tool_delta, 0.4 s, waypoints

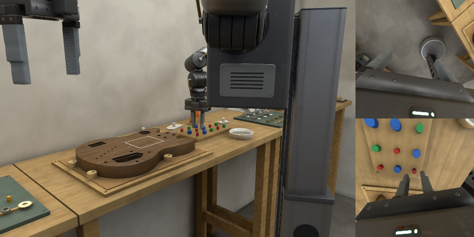R 87 372 1366, 0 100 0, 90 0 -43, 29. L -187 39 459, 0 100 0, 23 0 97, 110. Base. Camera 443, 0 24 97, 100 1 0

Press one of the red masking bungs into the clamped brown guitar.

R500498510499500500500 B500500500
